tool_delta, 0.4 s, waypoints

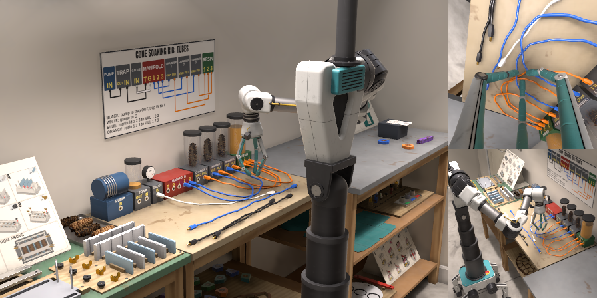R 111 703 2228, 6 100 7, -72 0 70, 19, tips 0 -16 199, 13 8 199, -14 8 199. Base. Camera 1634, 0 26 96, 100 0 0

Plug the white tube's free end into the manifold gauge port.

R470487504502501517501t500500501i500500500m499500500 B500500500
